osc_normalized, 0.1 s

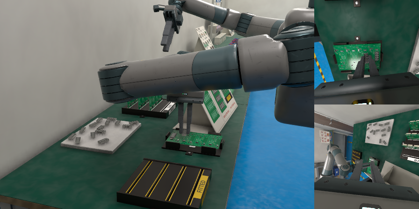R 622 -244 337, -11 70 -70, 11 -70 -71, 30. L 449 -65 59, 2 -8 -100, 97 26 0, 15. Base. Camera 27 980 516, 44 -85 -30, -89 -46 1

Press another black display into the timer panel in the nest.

[0.000, 0.000, 0.000, 0.000, 0.000, 0.000, 0.53, -0.001, 0.000, -0.002, -0.004, 0.000, -0.016, 1.00, 0.000, 0.000, 0.000]
